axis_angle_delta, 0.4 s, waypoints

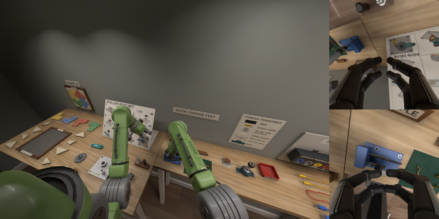R 495 90 60, 0 0 -100, 34 -94 0, 7, tips 18 -12 130, 18 12 131, -18 6 129, -18 -6 129. L 529 296 157, 38 -22 -90, 29 95 -10, 10, tips 18 13 147, 18 -13 147, -18 -13 146, -18 13 147. Base. Camera 116 30 704, 77 26 -59, 32 -95 0

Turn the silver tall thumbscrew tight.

right position: 0.0 0.1 -0.1; rotation: -0.01 0.01 -1.00 4.5; gripper: 0.0; thumb: 0.1 0.5 -0.3; index: 0.0 -0.9 -0.5; middle: 0.0 -0.7 -0.4; ring: 0.0 0.7 -0.4
left position: 0.0 0.0 0.0; rotation: 0.83 -0.55 0.01 0.1; gripper: 1.1; thumb: 0.0 0.0 0.0; index: 0.0 0.0 0.0; middle: 0.0 0.0 0.0; ring: 0.0 0.0 -0.1
base: 0.0 0.0 0.0
